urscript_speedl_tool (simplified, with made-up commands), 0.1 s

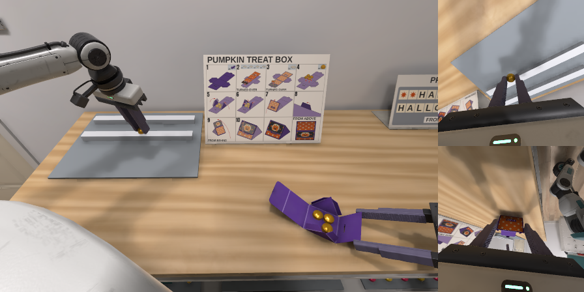R 328 456 211, -71 58 40, -49 0 -87, 75. L -247 395 509, 9 97 24, -93 -1 36, 23. Base. Head 31 43. Camera 501, 0 68 73, 100 0 0

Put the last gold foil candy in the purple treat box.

right: speedl(in_tool([0.000, 0.000, 0.000, 0.00, 0.00, 0.00]), a=5)
right: rq_move(115)
left: speedl(in_tool([0.028, -0.240, -0.002, 0.00, 0.00, 0.00]), a=5)
left: rq_move(214)
set_base([0.000, 0.000, 0.00])
set_head([0.00, 0.00])
